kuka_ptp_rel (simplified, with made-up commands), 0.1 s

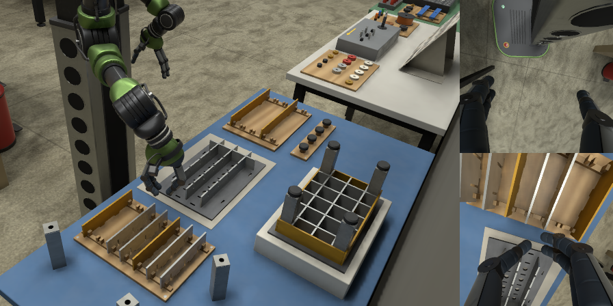R joints 42 -17 111 -148 72 -59, 342 -387 98, -3 -1 -100, -97 -23 3, 14, tips 0 -16 146, 12 15 146, -12 15 146. L joints 3 -62 122 -4 -106 -5, -49 223 78, -10 0 -99, -99 5 10, 126, tips 0 75 145, 12 -74 147, -12 -74 147. Torso joints 788. Base. Camera 727 -1098 822, -24 77 -60, 93 36 9

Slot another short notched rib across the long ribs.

R: PTP_REL {A1 2.99, A2 1.15, A3 -1.06, A4 -0.02, A5 -0.32, A6 0.77}
R: GRIP(13.9)
